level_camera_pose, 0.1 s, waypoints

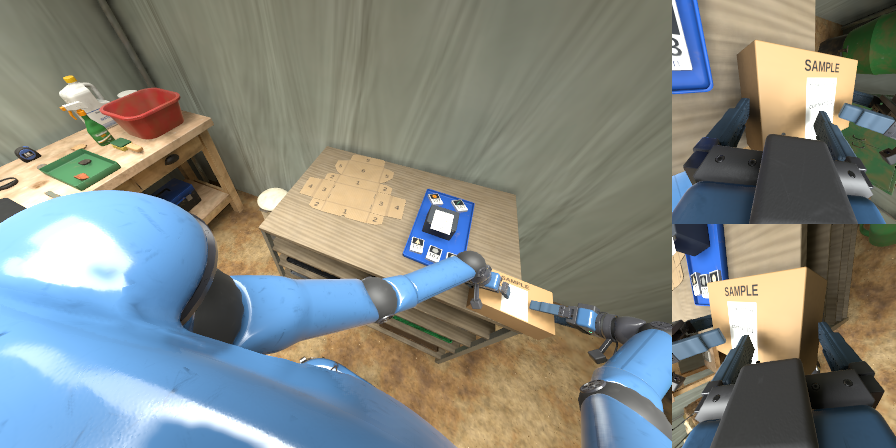R 667 737 227, -37 77 52, 82 53 -20, 94. L 518 733 303, 64 77 0, 64 -53 -56, 94. Base. Head 30 51. Camera 1607, 0 78 62, 100 0 0
R667684307463577552582553480094 L630683326564577500564447444094 B500500500 E500500

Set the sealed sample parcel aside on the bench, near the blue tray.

R669677304463577552582553480094 L626676326564577500563447444094 B500501500
